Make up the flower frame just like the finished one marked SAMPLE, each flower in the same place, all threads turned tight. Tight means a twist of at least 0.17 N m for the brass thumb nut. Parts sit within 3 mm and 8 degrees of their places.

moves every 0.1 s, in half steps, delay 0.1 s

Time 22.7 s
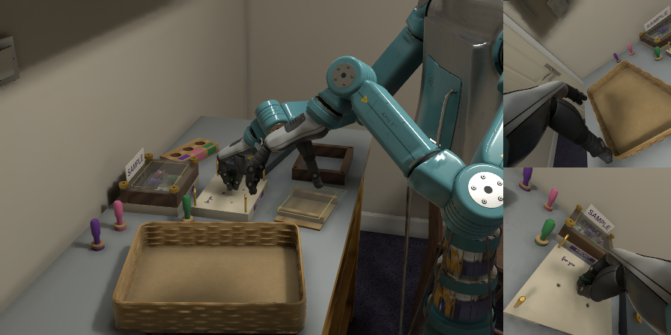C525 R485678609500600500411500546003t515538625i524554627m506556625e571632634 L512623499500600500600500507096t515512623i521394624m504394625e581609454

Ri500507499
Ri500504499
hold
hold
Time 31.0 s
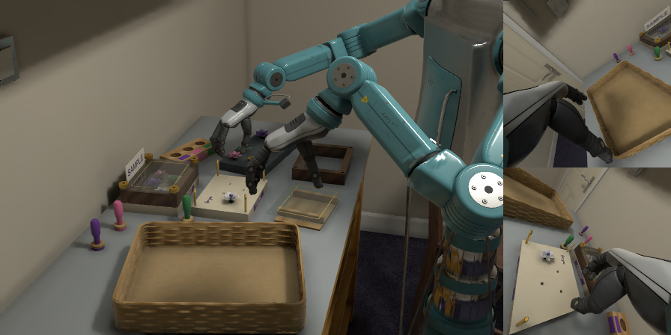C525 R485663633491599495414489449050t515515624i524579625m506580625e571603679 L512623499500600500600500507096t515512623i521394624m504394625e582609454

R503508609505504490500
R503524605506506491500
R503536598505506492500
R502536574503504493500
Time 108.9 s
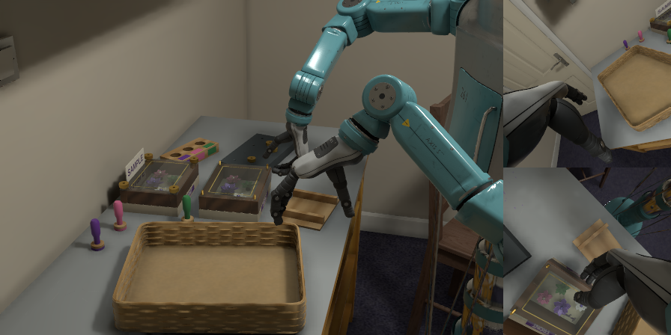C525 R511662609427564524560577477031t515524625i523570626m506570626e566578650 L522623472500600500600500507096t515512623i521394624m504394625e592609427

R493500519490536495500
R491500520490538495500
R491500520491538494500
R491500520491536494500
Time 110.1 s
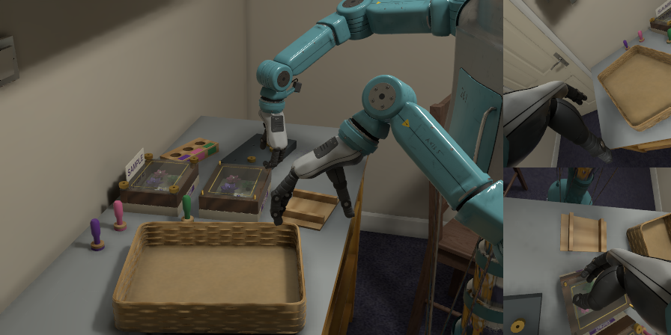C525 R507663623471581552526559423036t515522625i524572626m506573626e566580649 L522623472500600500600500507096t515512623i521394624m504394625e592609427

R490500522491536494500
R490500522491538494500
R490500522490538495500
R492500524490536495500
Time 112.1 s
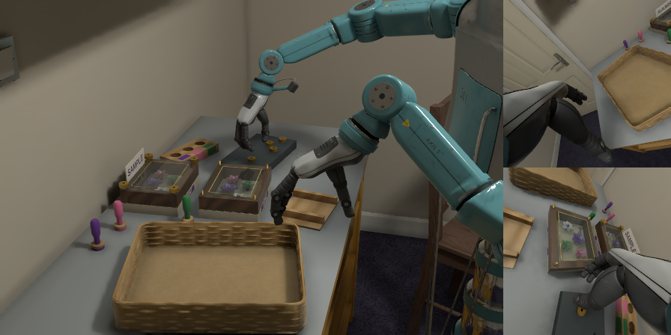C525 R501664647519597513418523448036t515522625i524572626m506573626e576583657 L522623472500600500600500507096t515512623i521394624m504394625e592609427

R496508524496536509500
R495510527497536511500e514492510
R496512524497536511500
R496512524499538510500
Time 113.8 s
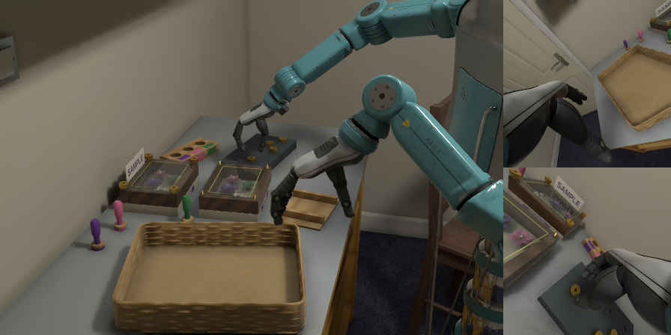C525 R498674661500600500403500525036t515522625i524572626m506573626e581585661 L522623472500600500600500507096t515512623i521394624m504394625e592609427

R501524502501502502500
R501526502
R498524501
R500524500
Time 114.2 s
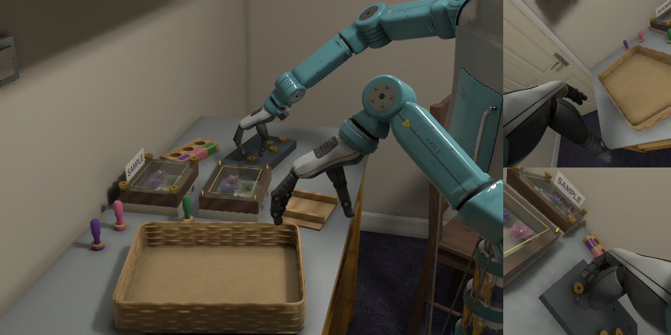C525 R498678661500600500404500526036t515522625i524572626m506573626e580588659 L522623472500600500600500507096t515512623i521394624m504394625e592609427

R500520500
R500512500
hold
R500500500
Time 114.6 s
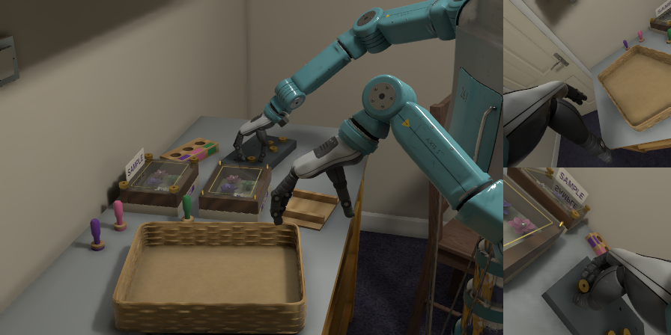C525 R498682661500600500403500526036t515522625i524572626m506573626e579590658 L522623472500600500600500507096t515512623i521394624m504394625e592609427

Rt500505500i500497500m500497500
Rt500507500i500494500m500494500
Rt500507500
Rt500506500i500494500m500494500
Rt500506500i500494500m500494500
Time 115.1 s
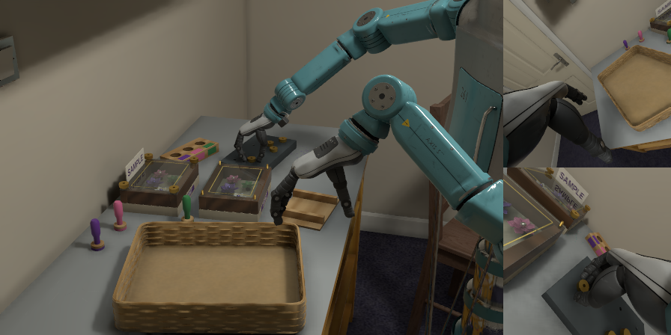C525 R498682661500600500403499526025t515528625i524567626m506568626e579590658 L522623472500600500600500507096t515512623i521394624m504394625e592609427

Rt500506500i500494500m500494500
Rt500505498i500498499m500498499
Rt501513495i499495498m500495497
Rt502521492i498491496m500491495
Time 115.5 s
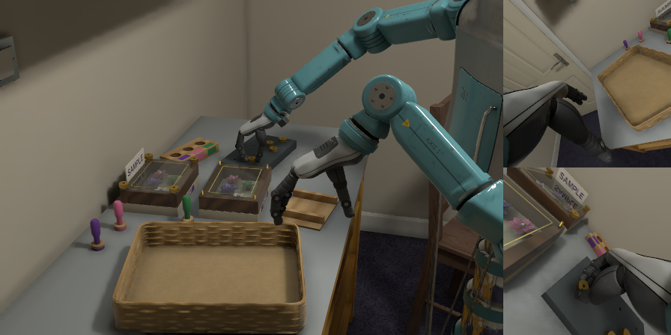C525 R498682661499600500404499526019t515530625i524563626m506564626e579590658 L522623472500600500600500507096t515512623i521394624m504394625e592609427

Rt502523491i498489496m500490495
Rt502521492
Rm499490496
hold
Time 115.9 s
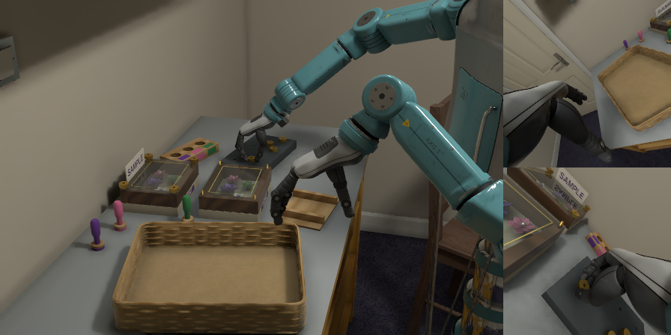C525 R498682661500600500404500526016t516533624i524564625m507564625e579590658 L522623472500600500600500507096t515512623i521394624m504394625e592609427

hold
R500476500
R501452497e510466520
R505438485
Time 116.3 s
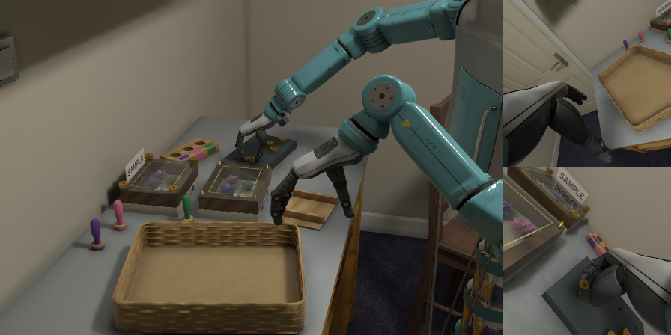C525 R498680661500600500403500526016t516533624i524564625m506564625e580589658 L522624472500600500600500507096t515512623i521394624m504394625e592609427

R513438468
R521444440
R530454415499500498500
R533470402
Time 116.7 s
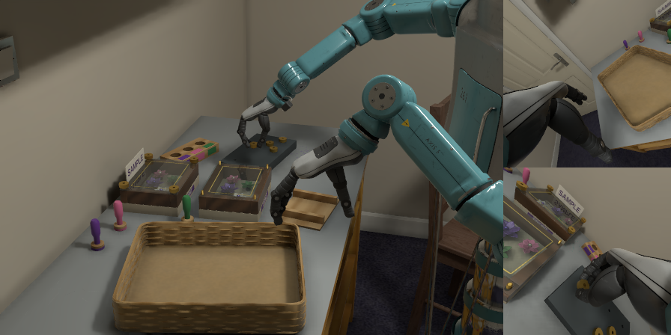C525 R500668654499600500404499526016t516533624i524564625m506564625e585582663 L522623472500600500600500507096t515512623i521394624m504394625e592609427

R534484403
R528498421
R518504446
R509504473
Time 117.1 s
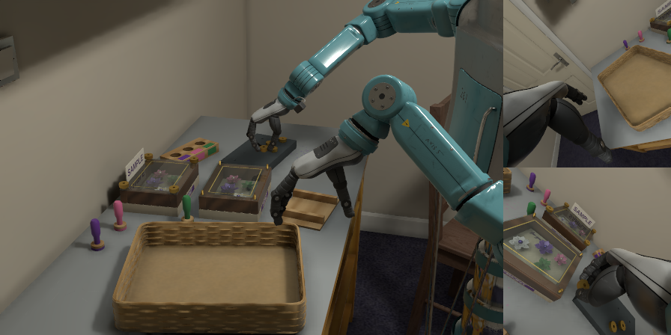C525 R507663635500600500404500526016t516533624i524564625m506564625e586582664 L522623472500600500600500507096t515512623i521394624m504394625e592609427

R504502491499498498500
Rt501520493i498488496
hold
hold
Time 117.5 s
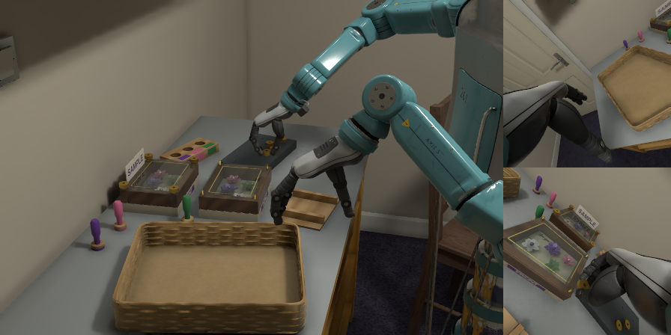C525 R508664631500600500403500526016t516533624i524564625m506564625e585583664 L522623472500600500600500507096t515512623i521394624m504394625e592609427

R502504499e493496497
R501508497
R500508496
R502510496
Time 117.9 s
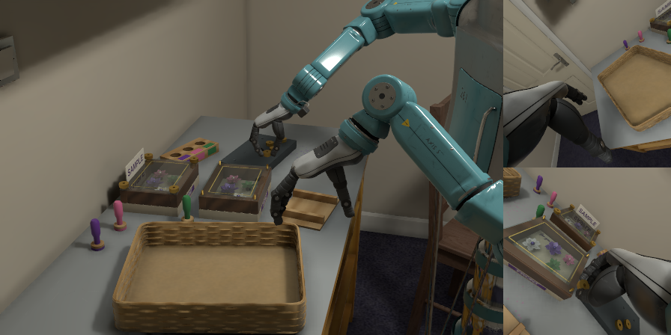C525 R508665631500600500403500526016t515533624i523564625m506564625e584582663 L522623472500600500600500507096t515512623i521394624m504394625e592609427

R502510496
R502510496
R502508496
R502508496503500501500
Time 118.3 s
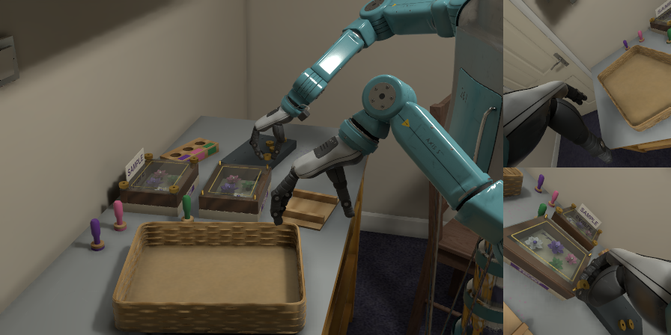C525 R509667630500600500403500526016t515533624i523563625m506564625e584583663 L522623472500600500600500507096t515512623i521394624m504394625e592609427

R501510497
R501510497500500500500
R500510500
R500510500
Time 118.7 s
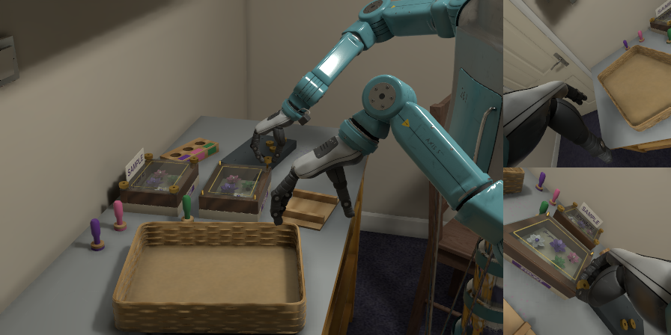C525 R509669629500600501403500526016t515533624i523563625m506564625e583584662 L522623472500600500600500507096t515512623i521394624m504394625e592609427

R500510500
R500510500
R502512499
R502516499
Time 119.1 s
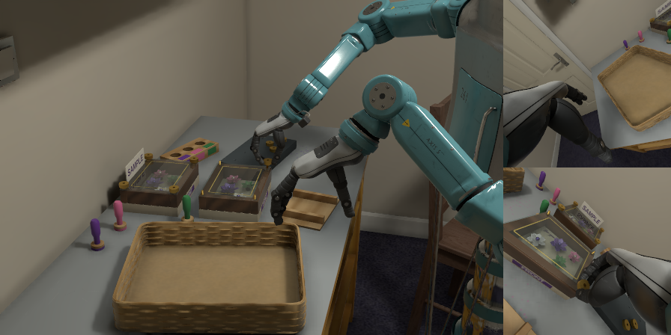C525 R509670629500600500403500526016t515532624i523563625m506564625e583585662 L523623472500600500600500507096t515512623i521394624m504394625e592609427

R498500501500500500500
R501498502
hold
hold
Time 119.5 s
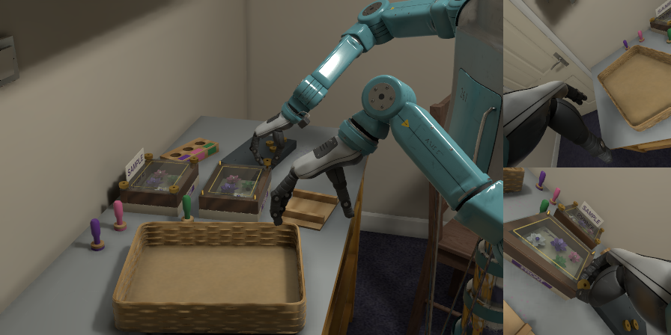C525 R509671629500600500403500526016t515532624i523563625m506564625e583585662 L522624472500600500600500507096t515512623i521394624m504394625e592609427

hold
hold
hold
R502502499
R502506499
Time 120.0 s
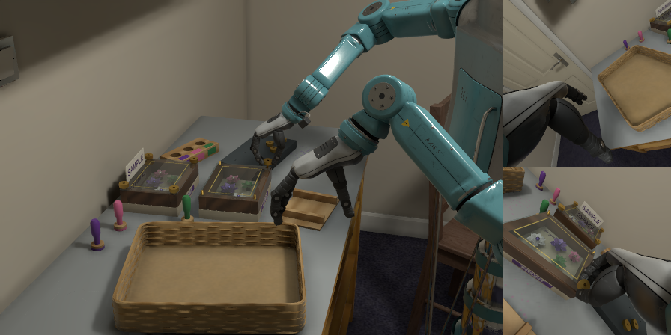C525 R509670629500600500403500526016t515532624i523563625m506564625e583585662 L522623472500600500600500507096t515512623i521394624m504394625e592609427

R502510499
R502512499
hold
R502504499499500498500
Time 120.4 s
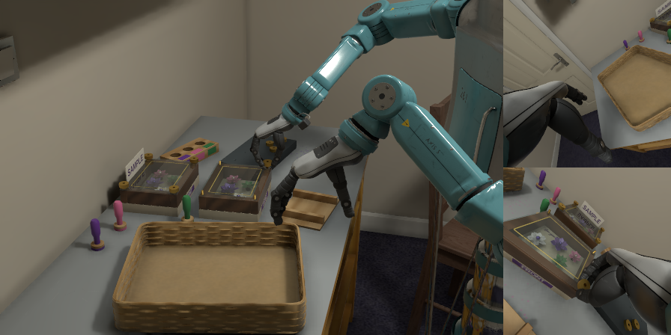C525 R509672629499600501403499526016t515533624i523563625m506564625e583586661 L522624472500600500600500507096t515512623i521394624m504394625e592609427

hold
hold
R502502499500546500500
R501502497500592500500
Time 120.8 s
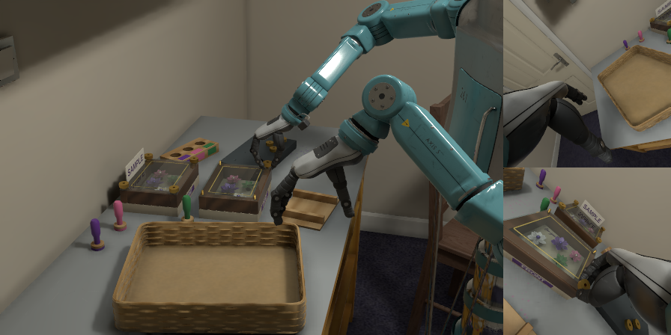C525 R509672629500600500403500526016t514533624i523563625m506564625e583586661 L522623472500600500600500507096t515512623i521394624m504394625e592609427

R500502496502612499500e442534445
R501502497502614499500
R501502497500614500500
R501502497500616500500e444530422
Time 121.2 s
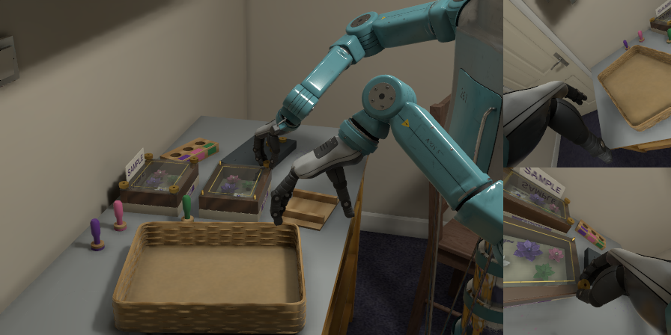C525 R508672629500600500446500584016t514533624i523563625m506564625e572593651 L522624472500600500600500508096t515512623i521394624m504394625e592609427

R499502498501616497500
R498502497501614497500
R501502497500608500500
R499502498500600500500t502518494i499490497m500490496
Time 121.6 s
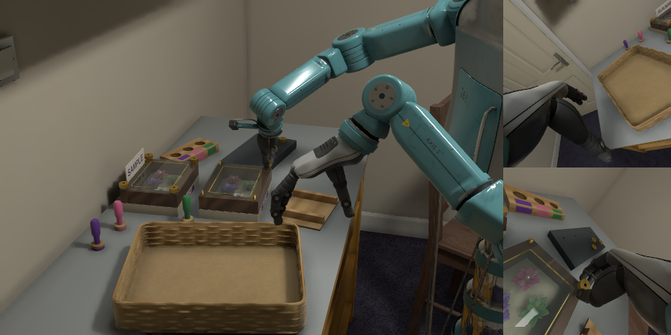C525 R508672629500600500526500597016t514533624i524563625m506564625e562599635 L522623472500600500600500508096t515512623i521394624m504394625e592609427

R501502497499570498500t501508498i499495499m500496499
R502502496500532500500t500499500i500501500m500501500
R501502497500480500500
R503502498500432500500t500498500i499501500m500502500e521494560
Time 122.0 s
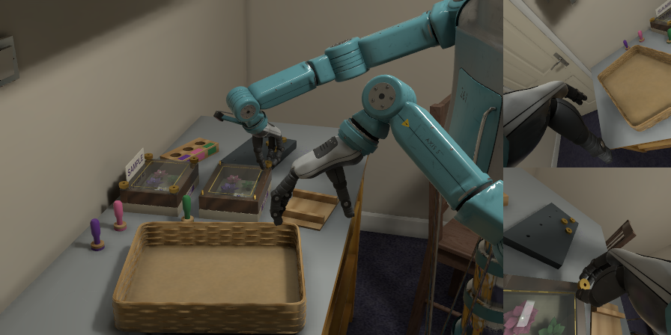C525 R508672630500600500570500572018t515532624i524564625m506565625e557600623 L522623472500600500600500507096t515512623i521394624m504394625e592609427

R504502500500404500500t500498500i499501500m500502500
R503500501500394500500t500496500i500503500m500504500
R500500500500390500500m500502500
R502500499500388500500t500497500e546470577
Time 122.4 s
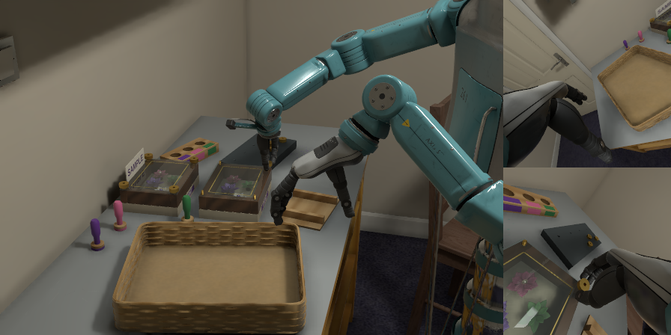C525 R508672629500600500515500599023t514529624i523567625m506568625e563598637 L523623472500600500600500507096t515512623i521394624m504394625e592609427

R502500499499388498500t500498500i500500499
R502500499497388499500t501498500i500499500
R501500502498388501500t501505500i500496500m501495500
R501500502498386501500t501504500e554462556
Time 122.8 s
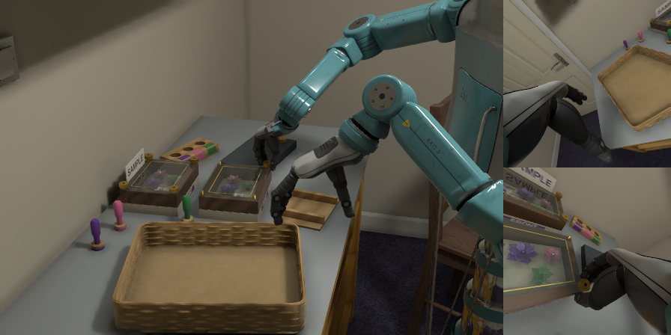C525 R508672629501600501437500578027t514526624i524568625m506569625e574592653 L522623472500600500600500507096t515512623i521394624m504394625e592609427

R498498501498408501500t500504500i500496500m501495500
R499498498498452501500t500499500i500499500m500499499
R499500498498506501500t500506498i499497499m500496498
R499500498497564499500t501514496i499493498m499492497
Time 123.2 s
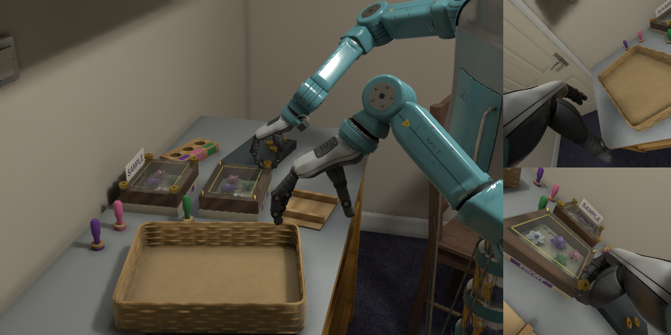C525 R509672630500600501404500527021t515529624i524565625m507566626e582587661 L522623472500600500600500507096t515512623i521394624m504394625e592609427

R499500498500600500500t502520493i498490497m499489496
R497500499500614500500e442534442
R497500499500616500500i499490497m500488495
R498498501502618499500t502518494i499490497
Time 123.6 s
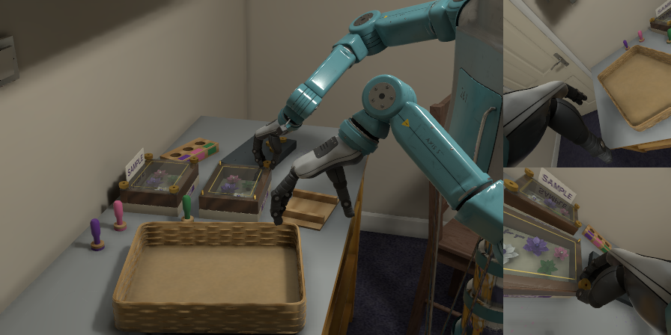C525 R508673629500600500435501576017t515533623i523564625m506565625e575592653 L522623472500600500600500508096t515512623i521394624m504394625e592609427

R500498500502618499500e446528421
R500498500502616499500
R500498500502614499500
R500500500502608499500
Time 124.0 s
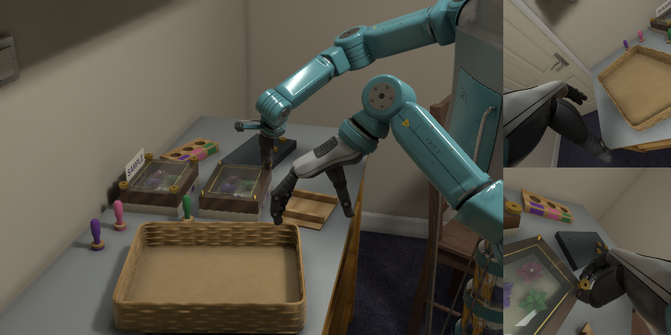C525 R508673629500600499513501599017t515532623i524563625m507564625e563598638 L522623472500600500600500508096t515512623i521394624m504394625e592609427

R502500499502592499500t501512496i499494498m499493497
R503498498502552499500t500503499i500499499m500498499
R502498499500506500500t500499500i500501500m500501500
R500498500501452502500t499499500i500501500m500502500e515494547
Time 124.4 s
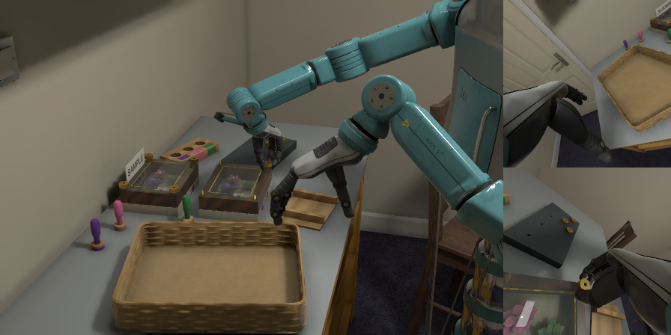C525 R508673629501600500569500572018t516532624i524564625m506564625e557600623 L522624472500600500600500508096t515512623i521394624m504394625e592609427

R500500500501412502500t499498500i500501500m500502500
R502500499500394500500t499498500i500502500m500502500
R502500499499388498500t500497500i500503500m500502500
R503500501500388500500t500498500i500502500e545472580
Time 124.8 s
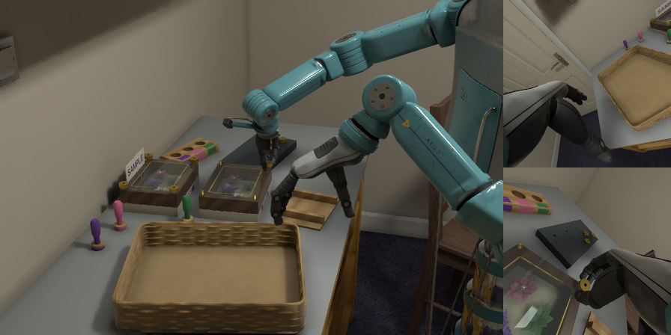C525 R508672629500600500524500597022t515529624i525566625m506567625e562599635 L523623472500600500600500507096t515512623i521394624m504394625e592609427

R503502501500388500500t500498500
R503500501499388498500t500498500i499500500
R501500502497388499500t500501501i499499501m500497500e557464568
R500500500498388501500t500503501i499496501m500495500
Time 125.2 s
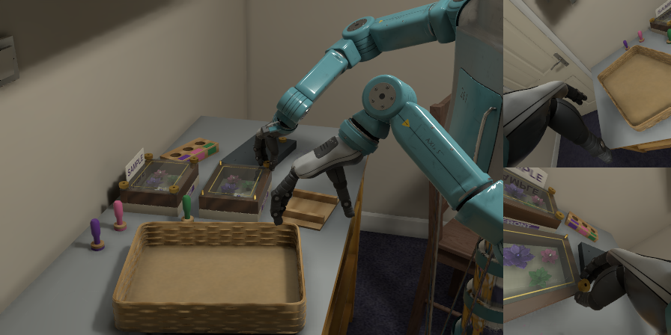C525 R509673629501600501444500583026t515527624i524568625m506568625e573593651 L522623472500600500600500507096t515512623i521394624m504394625e592609427

R500500500498394501500i500496500
R501500502498432501500m500498500
R500500500498474501500t500505499i500497499m500498499
Rt501512496i499494498m500494497
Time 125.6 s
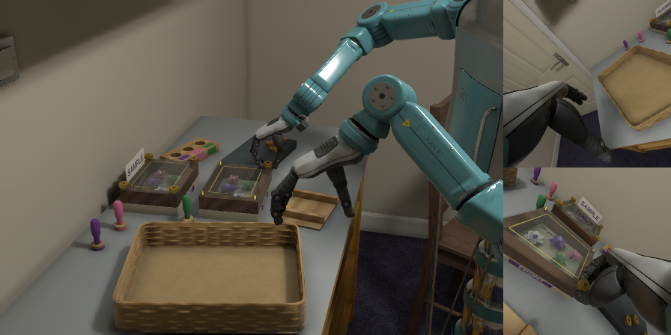C525 R509673630500600501404500527021t515529625i524565626m506565626e583587661 L523623472500600500600500507096t515512623i521394624m504394625e592609427

Rt502520493i498490497m500490496
hold
Rt502519493i498489497m499489496
hold
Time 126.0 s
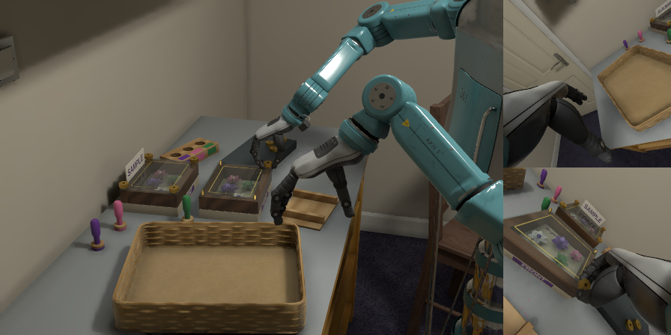C525 R509673629500600501403500525017t515532624i524564625m507564625e583587661 L522623472500600500600500507096t515512623i521394624m504394625e592609427

Ri499490497
Rm500490496
R497498499
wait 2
R497496499500546500500e478508483
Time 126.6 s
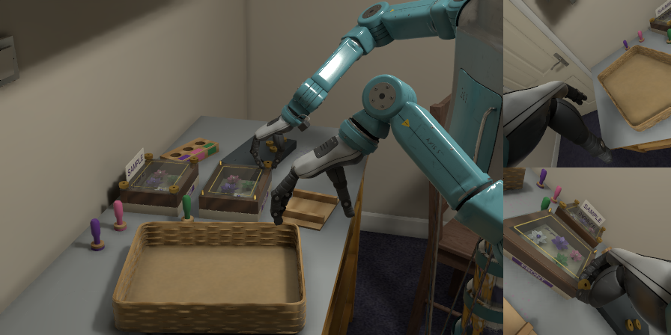C525 R509673629500600501403500525016t515532624i524563625m506563625e583587661 L523623472500600500600500507096t515512623i521394624m504394625e592609427

R497496499500594500500
R496496498500614500500
R496498498500614500500e441532436
R499496498500614500500
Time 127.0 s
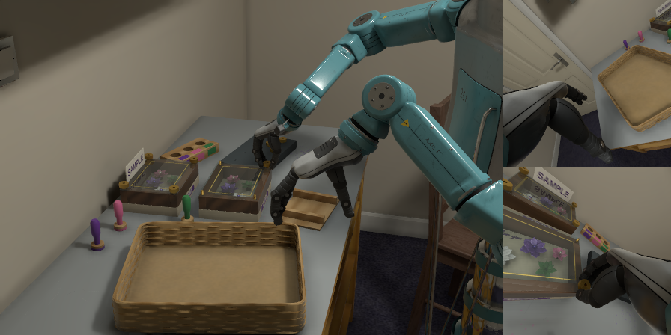C525 R508673629500600499446501584016t514532624i524562625m506564625e572593651 L522623472500600500600500507096t515512623i521394624m504394625e592609427

R499496498502614499500
R499498498502614499500
R499496498502614499500e451520415
R499496498502612499500
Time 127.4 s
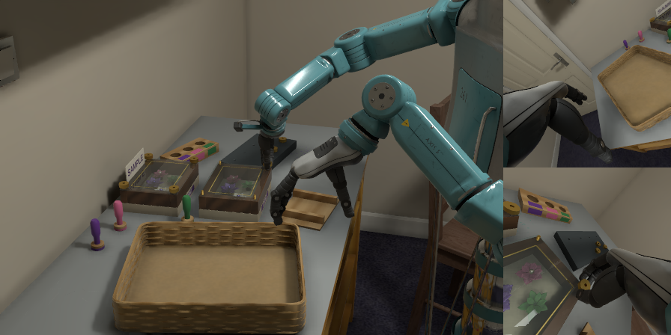C525 R508673630500600499515501599016t514532624i524563625m506564625e565598639 L522623472500600500600500508096t515512623i521394624m504394625e592609427

R499496498502604499500t503517495i498492498m500491497
R501498497500570500500t501507498i499497499m500496499
Rt500499500i500500499m500500499
R501498497500474500500i500501500m500501500
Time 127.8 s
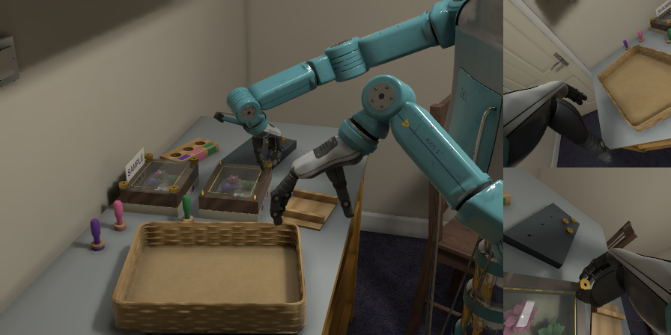C525 R508673629500600499569500572018t515532624i524564625m506565626e557600623 L522624472500600500600500508096t515512623i521394624m504394625e592609427

R501498497500426500500t499498500i500501500m500501500
R500498500500400500500t500497500i500501500m500501500e534486585
R501500502500390500500t500496500i500502499m500503499
R502502499500388500500
